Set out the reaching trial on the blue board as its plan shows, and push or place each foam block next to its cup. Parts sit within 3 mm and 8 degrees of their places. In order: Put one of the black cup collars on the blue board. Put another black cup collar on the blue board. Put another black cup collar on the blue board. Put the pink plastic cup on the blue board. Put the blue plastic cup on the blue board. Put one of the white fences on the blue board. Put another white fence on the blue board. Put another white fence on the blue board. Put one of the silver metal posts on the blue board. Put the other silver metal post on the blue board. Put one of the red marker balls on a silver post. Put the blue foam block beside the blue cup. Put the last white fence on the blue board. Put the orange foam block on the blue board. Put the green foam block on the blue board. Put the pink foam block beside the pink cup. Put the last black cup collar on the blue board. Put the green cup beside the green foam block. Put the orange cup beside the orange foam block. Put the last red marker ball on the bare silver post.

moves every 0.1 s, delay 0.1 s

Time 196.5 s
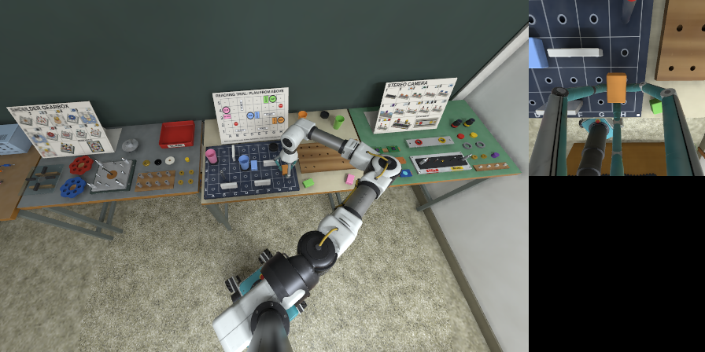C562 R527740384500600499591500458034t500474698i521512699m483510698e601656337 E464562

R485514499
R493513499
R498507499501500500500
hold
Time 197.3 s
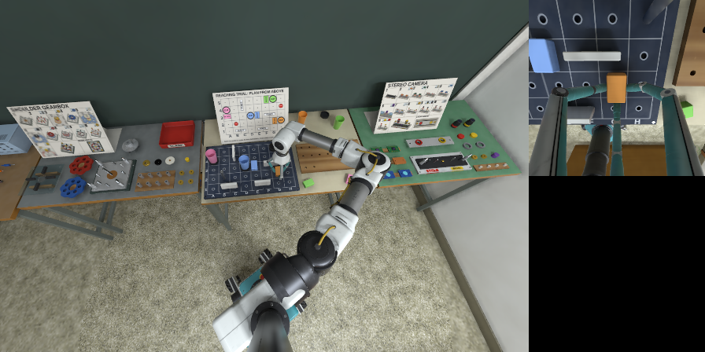C562 R520745384500600500591500458034t500474698i521512699m483510698e596658341 E464562

R500499498
hold
hold
R501498497
R502498497500499500500
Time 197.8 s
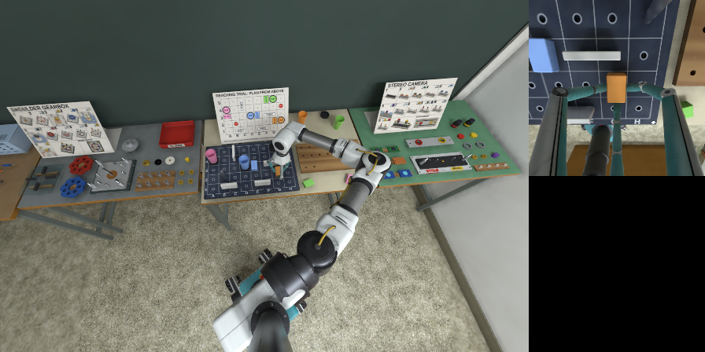C562 R520745384500600500591500458034t500474698i521512699m482511698e597658341 E464562

R502499496
R501502497
R500504498
R500505498
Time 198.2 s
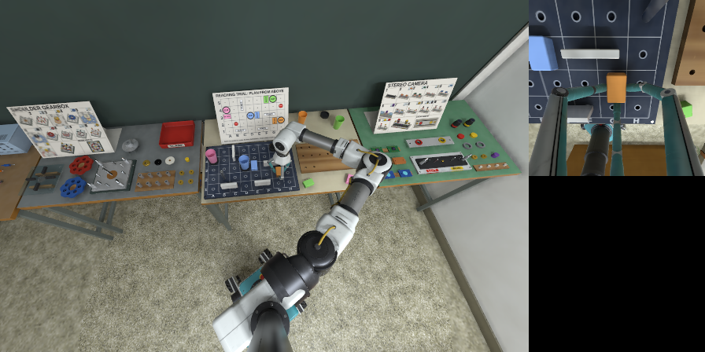C562 R520745384500600500591500459034t500474698i521512699m482511698e597658341 E464562

R500505498
hold
R499502499
R499500499t500510498i489488496m505497499
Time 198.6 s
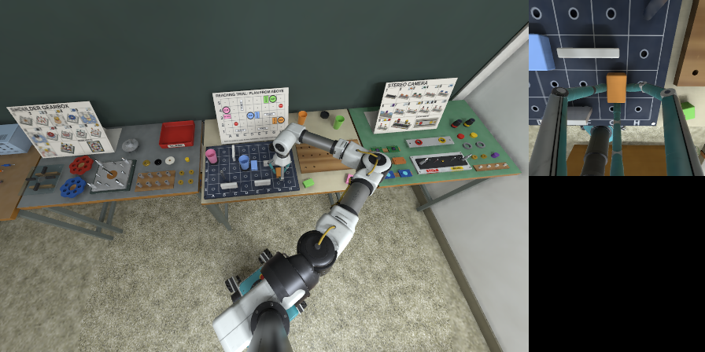C562 R521748383500600500591500459034t500474698i521512699m482511698e597658341 E464562

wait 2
R500499499
R500498499
R499497499
R498497500t500508498i491490496m502498499
R498498500t500506499i492492497m500499500
R499500500
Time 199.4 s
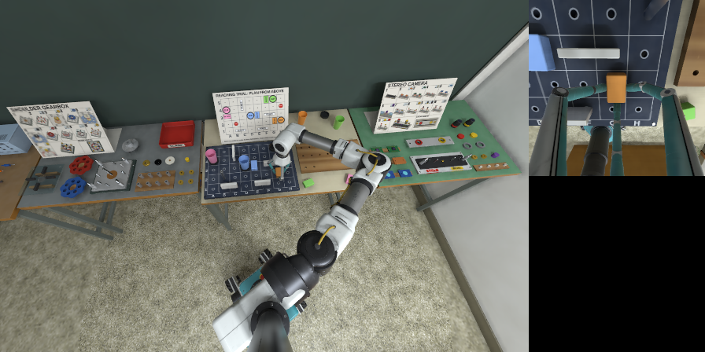C562 R520747384500600500591500459035t500474699i521512699m482511699e597658341 E464562

R499501499t500508498i491490497m502498499
R500501499t500510497i490490496m504498498
R500501499i489489496m506497498
hold
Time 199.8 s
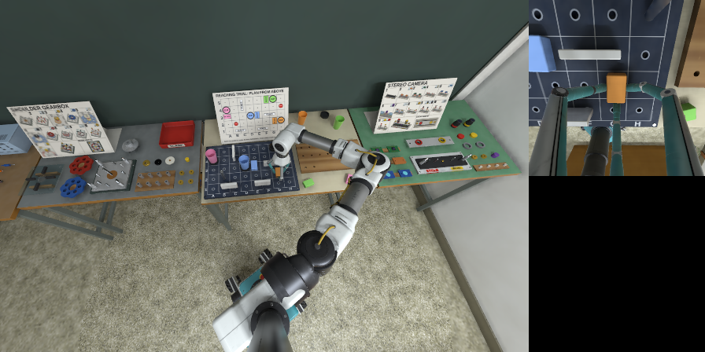C562 R520748384500600500591500459035t500474698i521512698m482510698e597659341 E464562

Ri489488496
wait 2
R500499499t500505499i495494498m502499499
R500498499t500500501i500500501m500500501
Rt500499500i501500500m499500500
Rt500499500i501501500m499501500
Rt500498499i502501499m498501499
R500498498t500497500i502501500m497502500
R500495498t500491500i509504500m489506500
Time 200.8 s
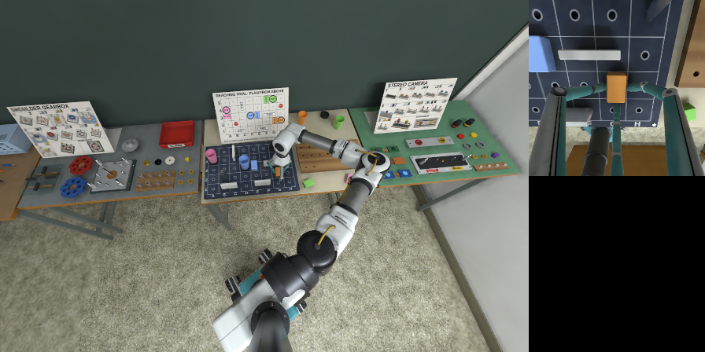C562 R520748384500600500591500459040t500471698i523514698m480511698e597659341 E464562

R500490498t500486501i513507501m485509501
R500480500500499500500t500488501i513507501m486508501
R504471502500497500500t500494501m492505501
R516468510500495500500
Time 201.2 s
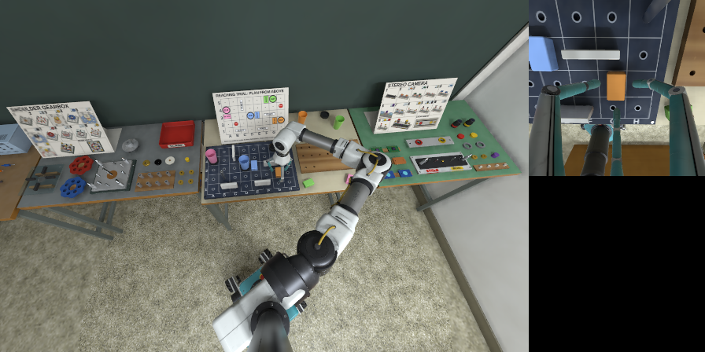C562 R520744384500600500591500459072t500456699i537521700m464521699e597658341 E464562

R532472516500493500500
R550481515500491500500m499501500
R562490508500490500500
R567496492500489500500
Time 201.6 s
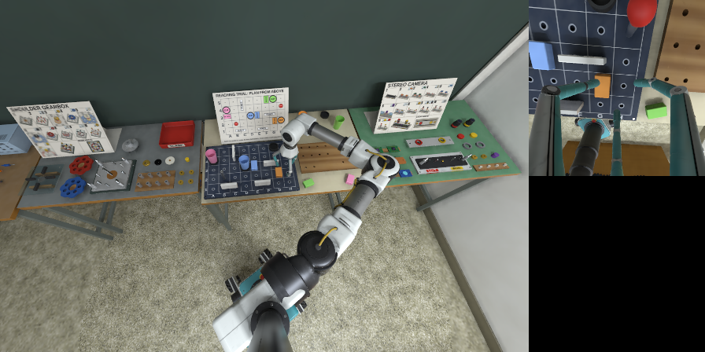C562 R531736389499600500594500467075t500456700i538522700m462522699e601656337 E464562

R565498479500489500500e540491453
R559499466500489499500e539493449
R551499458500490499500e536494447
R540500456500491499500e532495448
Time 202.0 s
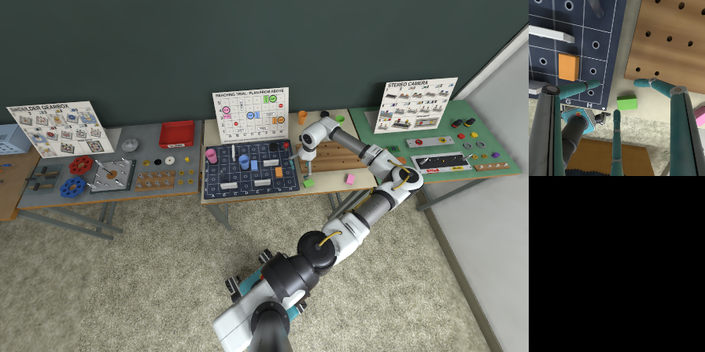C562 R551736382500600500598500478075t500456700i538522700m462522699e613653322 E464562

R530502458500492500500
R521509465500493500500
R513513475499495500500
R507515485
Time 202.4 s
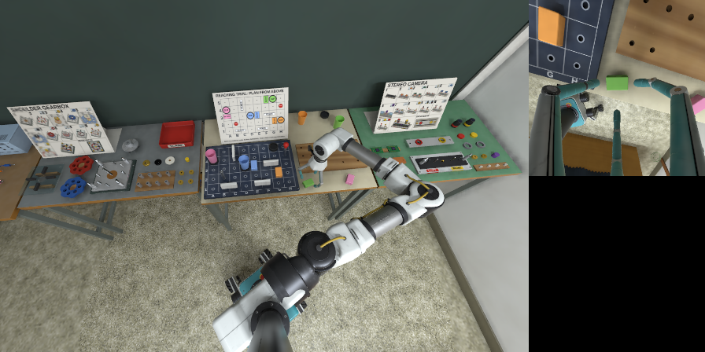C562 R561738370500600501599500487075t500456700i538522700m462522699e622651308 E464562

R503512493
R501507497
hold
hold
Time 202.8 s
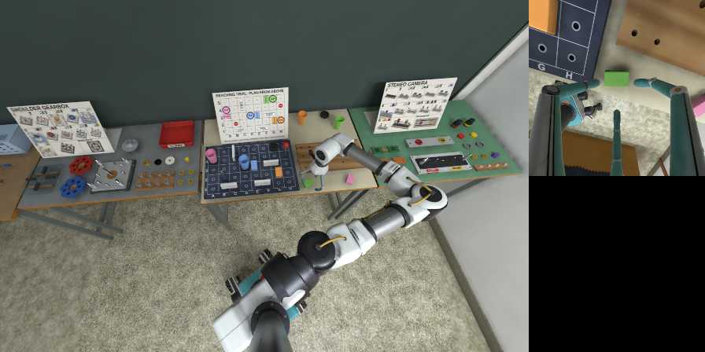C562 R562742368500600500599500489075t500456700i538522700m462522699e623651305 E464562

hold
R499502499
R499506499
R499512499
R499517499501501500500
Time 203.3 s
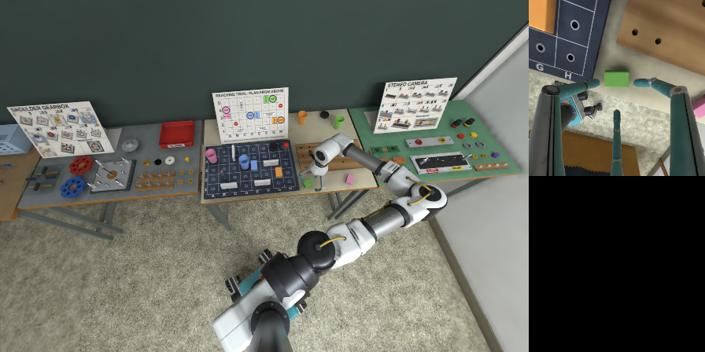C562 R562743368500600499599500489075t500456700i538522700m462522699e623651306 E464562

R499519499
R500518498
R500514498500500500500
R500509499
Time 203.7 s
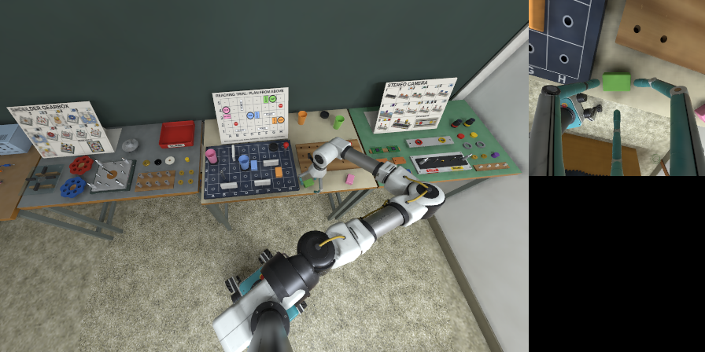C562 R562749368500600500599500488075t500456700i538522700m462522699e622651307 E464562

R499505499
hold
hold
hold
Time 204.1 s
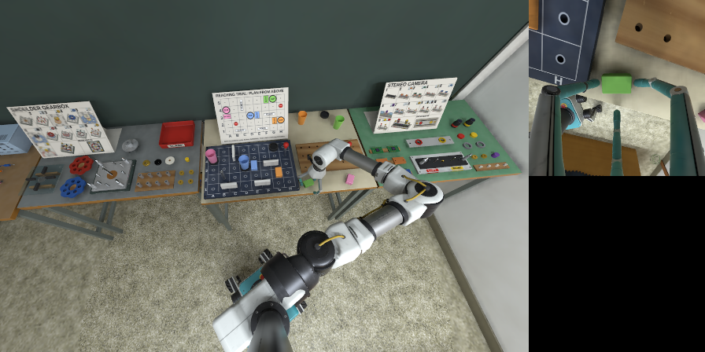C562 R562751368500600500599500488075t500456700i538522700m462522699e622651308 E464562

Rt500503500i498498500m502499500
Rt500505500i496497500m504497500
Rt500505500i496497500
Rt500505500i495498500m504497500
Rt500504500i496498500m504498500
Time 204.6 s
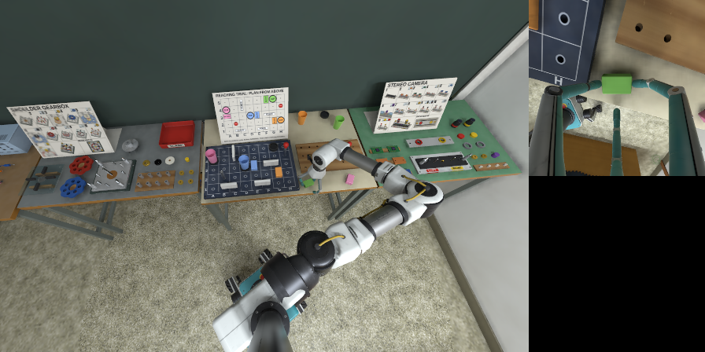C562 R562751368500600500599500488066t500461700i534519700m465520699e622651308 E464562

Rt500505499i494497499m505497499
Rt500508498i490493498m509495498
Rt500511497i486490496m512493497
R500498498i488489497
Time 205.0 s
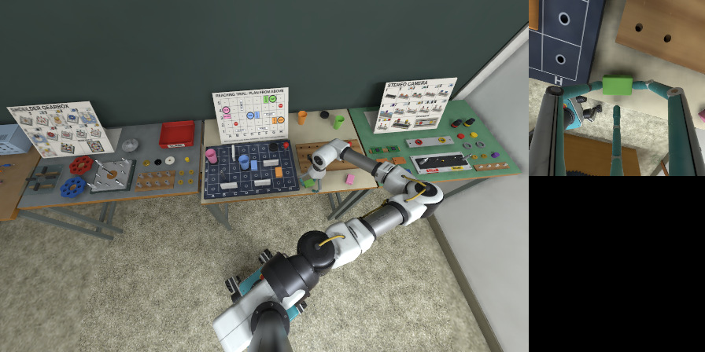C562 R562751368500600500599500488056t500464699i531521699m474515698e622651308 E464562

R500494498t500510498i489487497m505497499
R500489498500501500500t500507499i494488498m498501501
R499482499500504500500t500505500i496489499m495503502
R497476501500509500500t500504500i497491499m494504502e502504496
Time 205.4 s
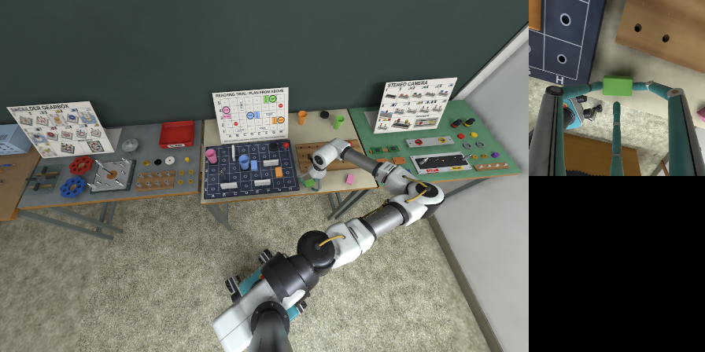C562 R562750368500600500599500488051t500465699i530521699m479512697e622651307 E464562

R493469505500515500500t500504500i498493499m495503501e498504503
R487466510500519500500t500504500i498495500m496502501
R480466517500522500500i497494500
R474470523500524500500t500507499i493492499m502499500
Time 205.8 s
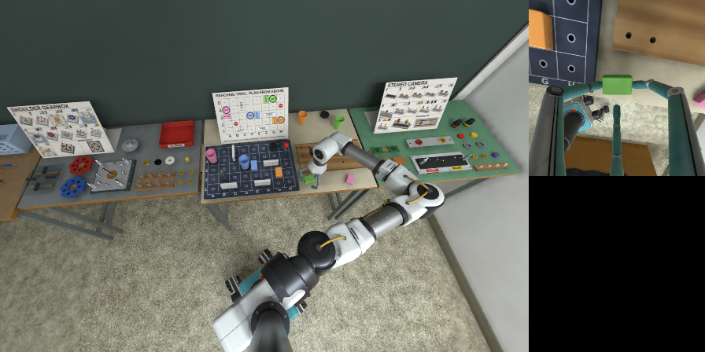C562 R560741370499600500596500472058t500463700i533520700m473516699e622651307 E464562

R469476527500525499500
R466482529500525499500t500506499i493493498m502499499
R464486530500525500500t500504500i495494499m499501500
R464490530500525500500i496494499m497502500
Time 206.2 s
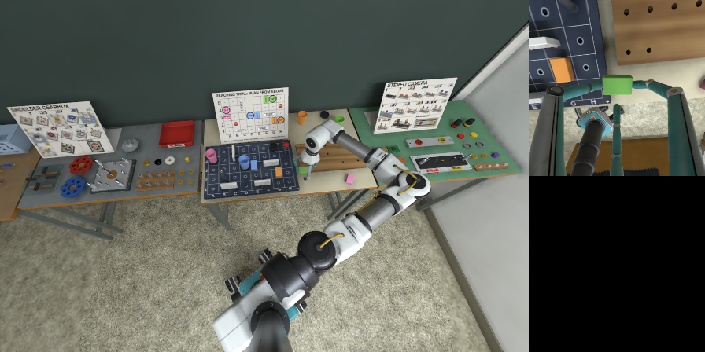C562 R550733379500600499585500447056t500464700i532520700m475514698e617652318 E464562

R463493530501525500500t500503499i497495499
R462496530501525500500t500503499i497496499m497501500
R462497530501525500500m499501500
R462498530501525500500t500507499i491492498m504498499
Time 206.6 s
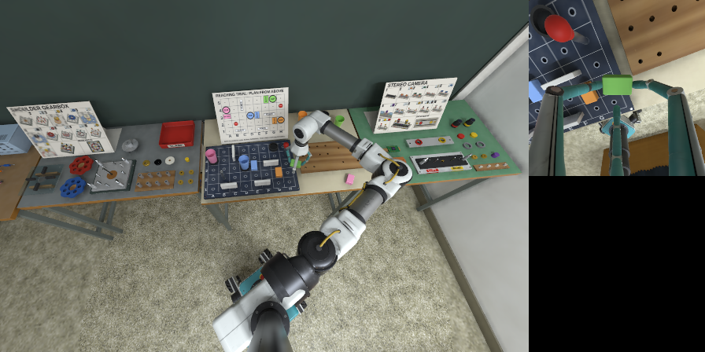C562 R539732389500600500567500425059t500463699i532520700m471516699e608654330 E464562

R462498530501525500500t500512498i486488497m510494498
R462498530501525500500t500513498i485487497m511493498e463502532
R462498530501525500500t500511498i489488497m505497499e461501531
R463498530501525500500t500508499i494488498m498502501e462499528
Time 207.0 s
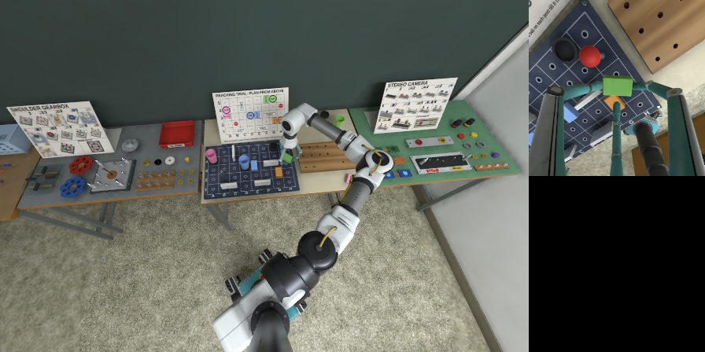C562 R527732399500600500543500410049t500465699i529521699m481511697e597656341 E464562

R463498530501525500500t500506500i496490499m494504502e460502527
R463498531501525500500t500504500i498491499m493504502e459502525
R463498531501525500500t500504499i497494499m494503501
R464499532501525500500t500504499i497495499
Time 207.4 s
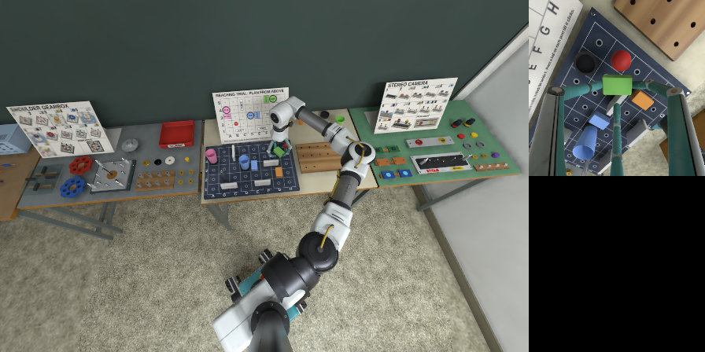C562 R515731410500600500517500401056t500463700i532519700m475515699e584656350 E464562

R465500532501525500500t500503499i497496499m497502500
R466502532501525500500
R468506531501524500500t500505499i494493499m501499500
R472511529501523500500t500509499i489490498m506496499
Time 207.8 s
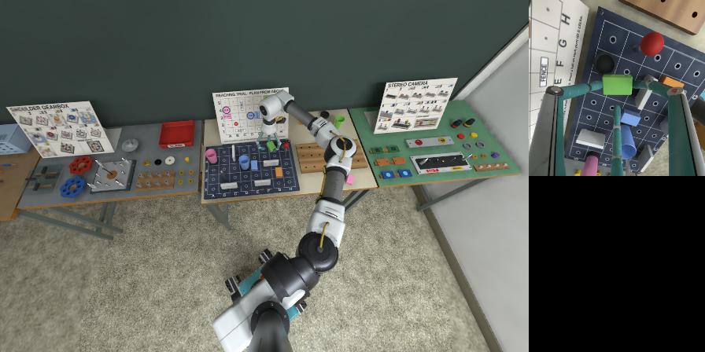C562 R504732421500600500489500401059t500463699i533520700m472517699e569657357 E464562

R478518523501521500500t500512498i485488497m510494498
R485522516501518500500t500511498i488489497m507496498
R491522509501515500500t500508499i493489498m500501500
R496520504501511500500t500506499i496490498m495503501
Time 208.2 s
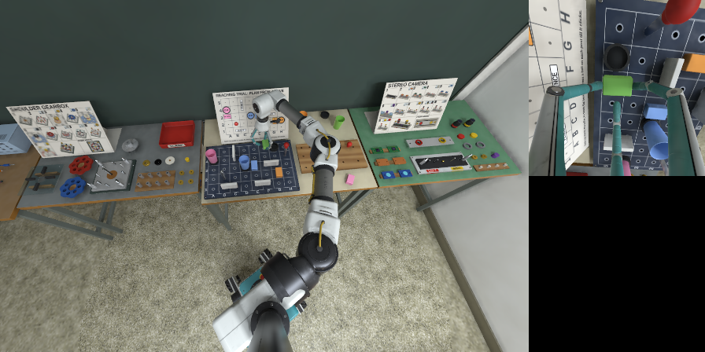C562 R498738428500600500466500406050t500465699i530521700m480511697e557659360 E464562

R498516501501507500500t500504500i497492499m494504502
R499512499i497493499m495503501
R499507499t500503500i497494500m496502501
Ri497495499m497502500
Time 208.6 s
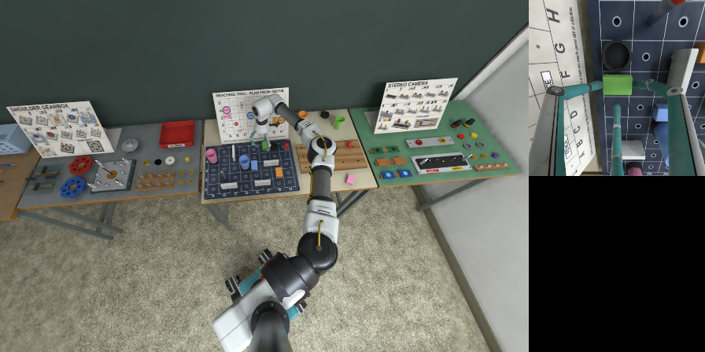C562 R497744429500600500459500409057t500463700i532520700m474515699e554662361 E464562

Rt500503499i497496499
Rm498501500
Rt500505499i493493499m502498500
Rt500509499i488490498m508495499
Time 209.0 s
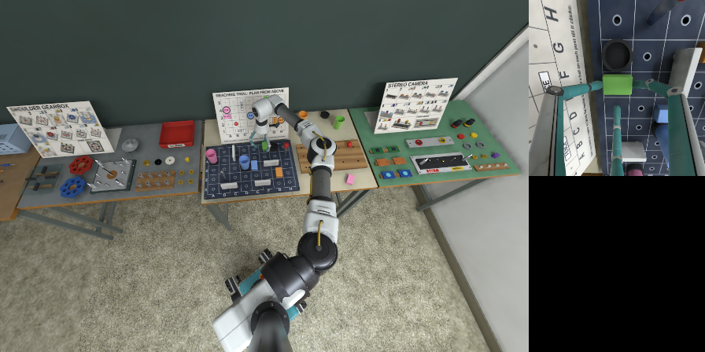C562 R497745430500600500459500409059t500463699i533520700m471517699e554662361 E464562

R500499498t500513497i484488496m512493497
R499501499t500511498i488488497m507496498
R499503499t500508499i493488498m499501500
R499504499t500505500i496489499m494504502
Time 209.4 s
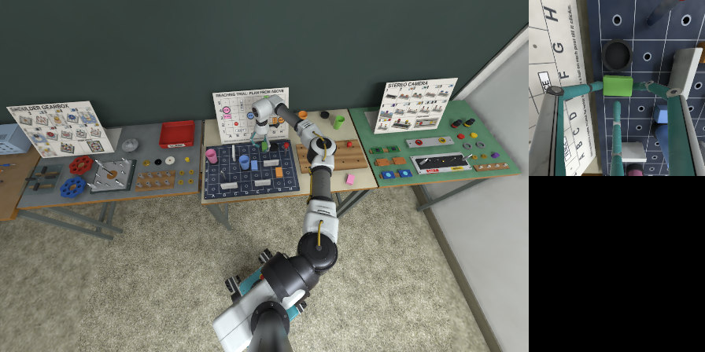C562 R497745430500600500459500409049t500465699i529521700m481511697e554662361 E464562

R500504499t500504500i498491499m493504502
R500503498t500504499i498493499m495503501
Rt500504499i497495499m496502500
Ri497496499m497502500
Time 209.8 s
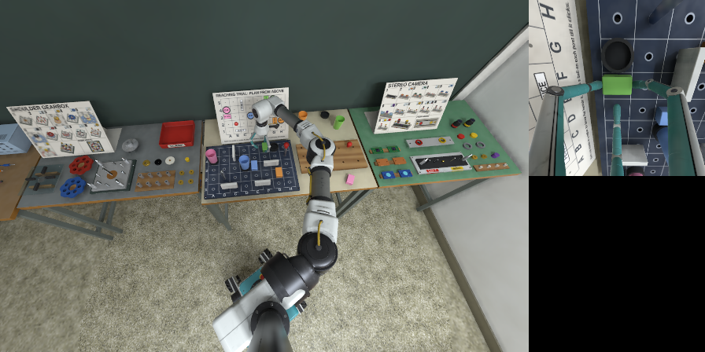C562 R496747430500600500459500409057t500463700i532519700m474515699e554663361 E464562

Rt500505499i495494499m500499500
Rt500509499i490491498m506496499
Rt500512498i485488497m510494498
hold
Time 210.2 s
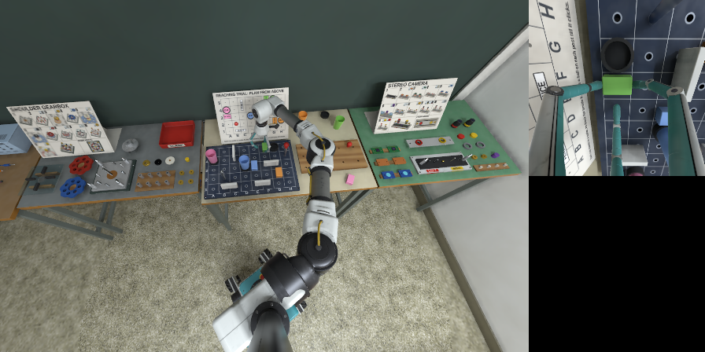C562 R496747430500600500459500409055t500464699i532520700m476514698e554663361 E464562

Rt500507499i492491498m502499500
Rt500502500i499496500m497502501
R500498499t500499500i502499500m495503501
Rt500498500i503500500m495503501
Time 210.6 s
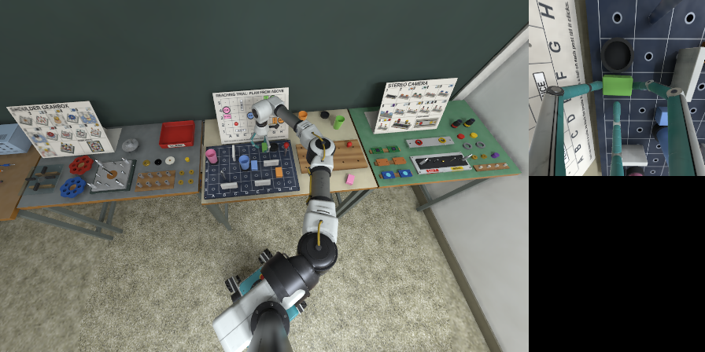C562 R496747430500600500459500409052t500463699i531521700m479512698e554663361 E464562

R500498499t500498500i503500500m496502500
Rt500498500i503500500m496502500
R500497498t500495500i505502500m493504500
R500494498t500492500i507503500m487508501
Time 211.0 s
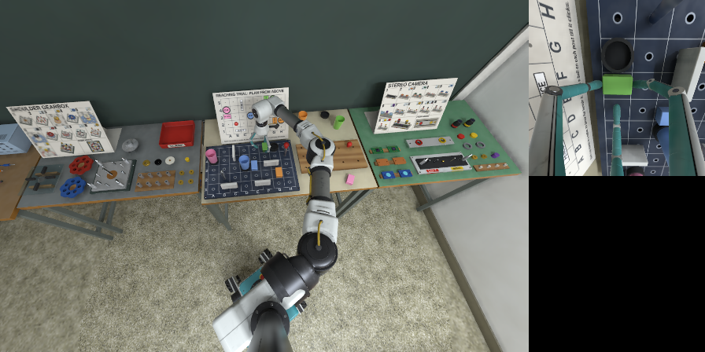C562 R496747430500600500459500409061t500461699i535521700m473515698e554663361 E464562

R500489498t500494500i505502500m488507501
R500478498
R501468497500499500500
R507455495500497500500
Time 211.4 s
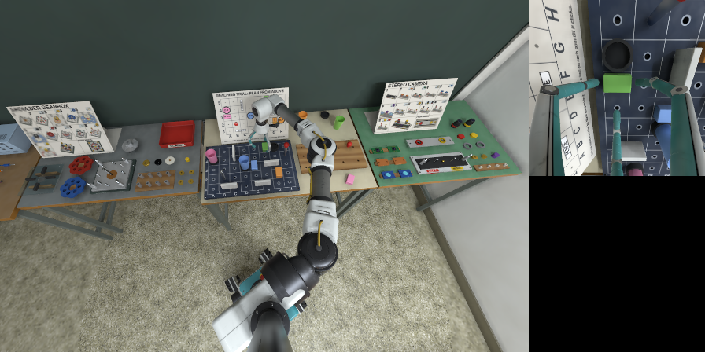C562 R497743430500600500459500409079t500454699i540523700m461522699e554662361 E464562

R515447492500495500500m499501501
R528445487500494500500
R540449481500494500500
R552459476499494500500
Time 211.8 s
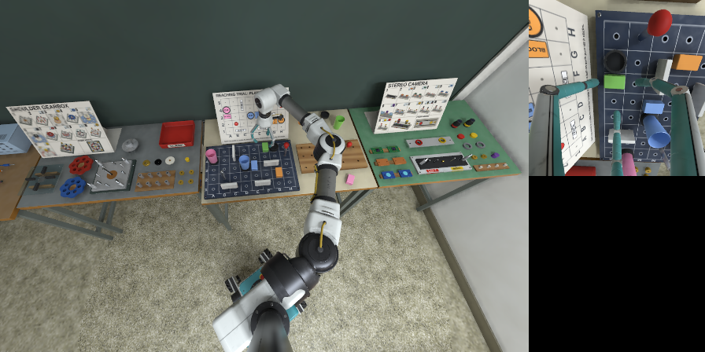C562 R502727427500600501464501407080t500454699i540523700m459524700e560656360 E464562

R559470473499493500500
R563480472499493500500
R565487471499493500500
R566492471499493500500
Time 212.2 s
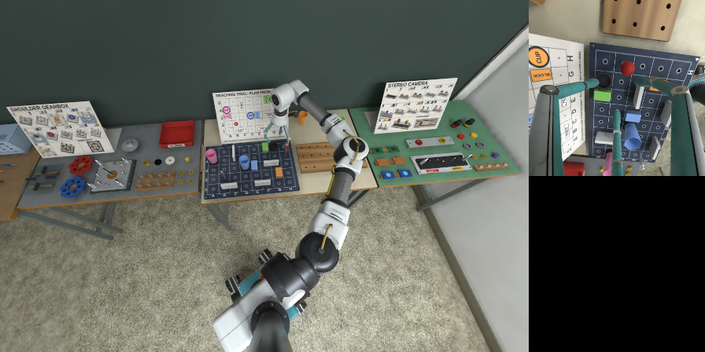C562 R520718420500600501471501404080t500454699i540523700m459524700e578653353 E464562

R566495470499493500500
R566498470499493499500
R566498470500493499500
R566498470500493500500
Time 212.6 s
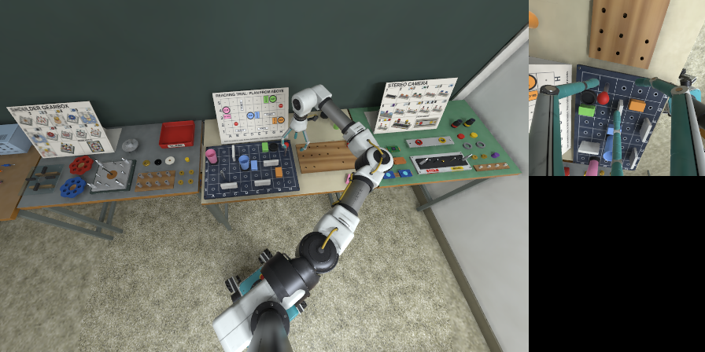C562 R541717411500600500478500402080t500454699i540523700m459524700e595653342 E464562

R566498470500494500500
R566498470499494500500
R566499470499493499500e535501456
R567499471499493500500e532503455
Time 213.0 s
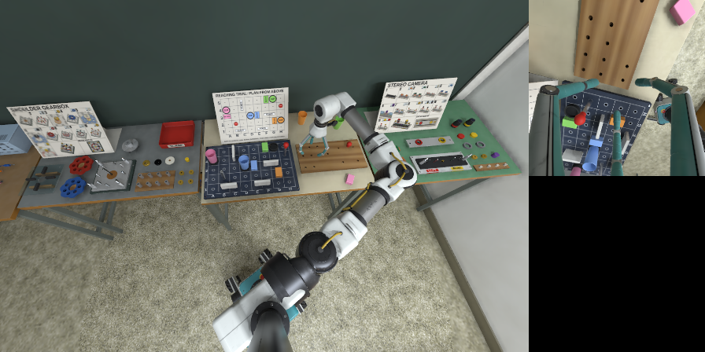C562 R563717402500600501485500401080t500454699i540523700m459524700e609653328 E464562

R567499471500493500500e530505454
R567499470500493500500
R566500470500493500500
R566503470500493499500
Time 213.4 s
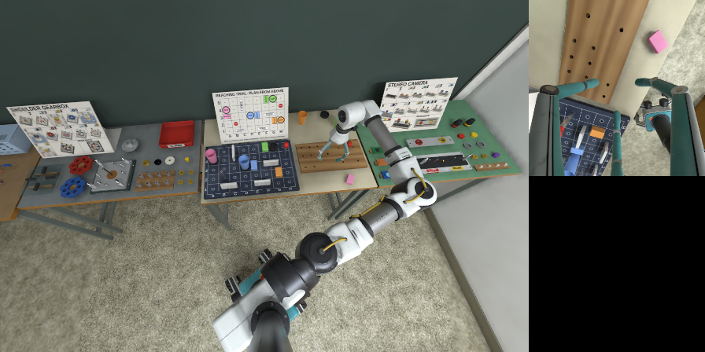C562 R584717393499600501493501400080t500454699i540523700m459524700e619653312 E464562

R565507471500494499500
R564512471500494499500e515503459
R563518472499494500500e512505463
R557526474500493500500e509507469
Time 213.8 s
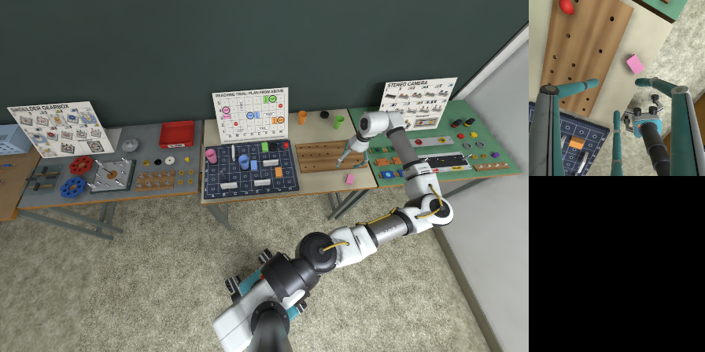C562 R605720384500600500500500400080t500454699i540523700m459524700e626653298 E464562

R550534478500493500500e507505473
R537539483500494500500e504508483
R526540487500495499500
R515537492500496499500
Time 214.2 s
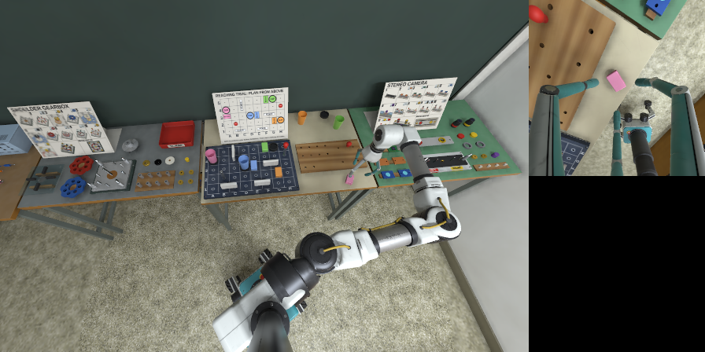C562 R620731377499600500508500400080t500454699i540523700m459524700e628655288 E464562

R507531496
R502523498
R500516499
hold
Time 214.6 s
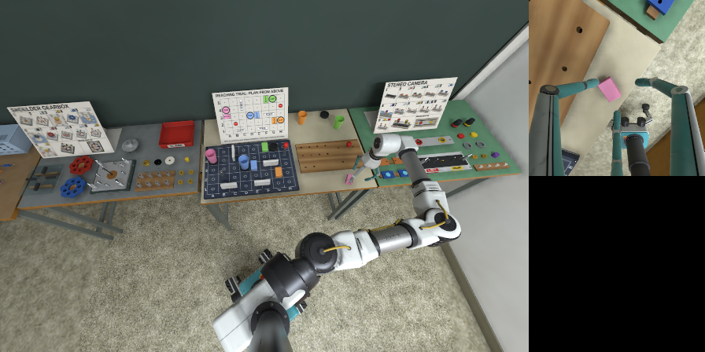C562 R623741376500600500511500401080t500454699i540523700m459524700e629657286 E464562

R499503499
hold
hold
hold
hold
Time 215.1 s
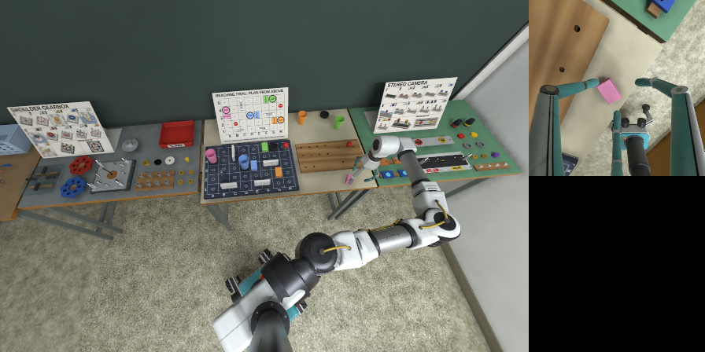C562 R623743376500600500511500401080t500454699i540523700m459524700e629657286 E464562

hold
hold
R498498500
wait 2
R498502500
R498505499
R498512499
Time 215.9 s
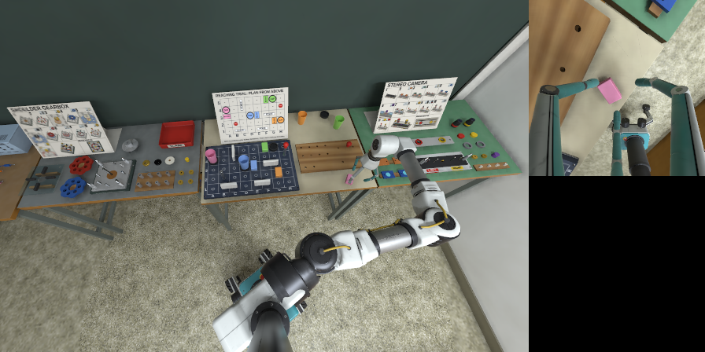C562 R623743376500600500511500401080t500454699i540523700m459524700e628657287 E464562

R498516500
R499519500
R499518499
R499514499e499509504
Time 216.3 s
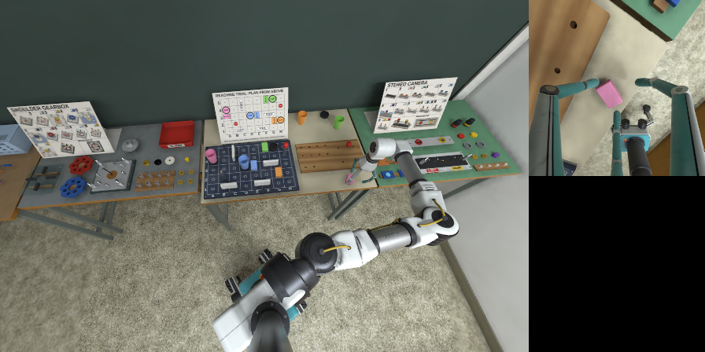C562 R623748376500600500511500401080t500454699i540523700m459524700e628657288 E464562

R499510499
R499505499
hold
hold
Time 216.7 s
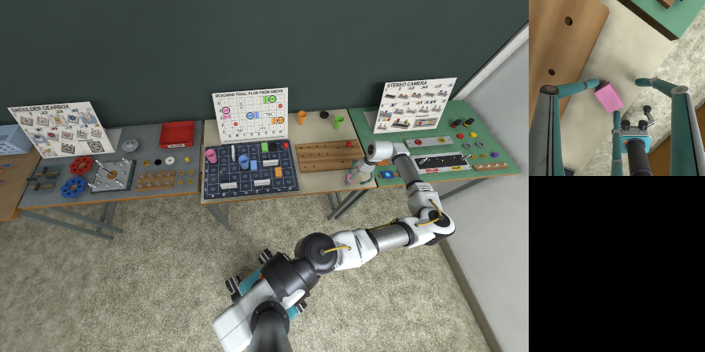C562 R623753376500600500511500401080t500454699i540523700m459524700e628660288 E464562

hold
Rt500503500i498498500m502499500
Rt500508500i493496500m507496500
Rt500501500i498499500m502499500
Rt500506500i492496499m508495499
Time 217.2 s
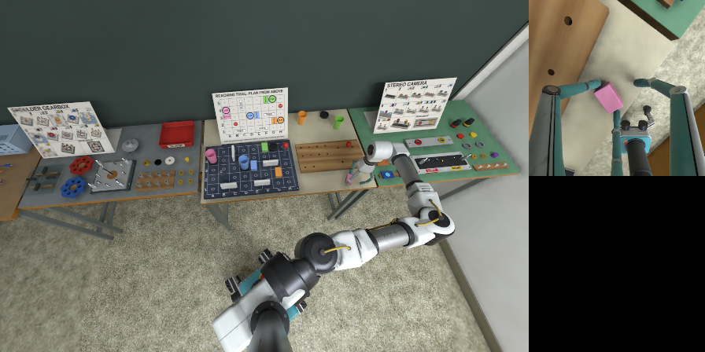C562 R623753376500600500511500401070t500459699i536521700m464521700e628660288 E464562

Rt500502500i498499500m502499500
Rt500505500i496497500m504497500
Ri498498500m503498500
Rt500506499i492495498m509495498
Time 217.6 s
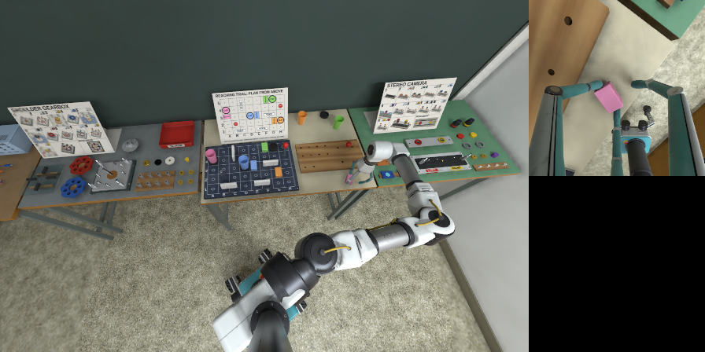C562 R623753376500600500511500401063t500462700i532518700m467520700e628660288 E464562

Rt500510498i488493497m514492497
Rt500511498i489494498m513490497
R499498499t500513498i492495499m512487498
R499494499t500509499i499500500m506487498
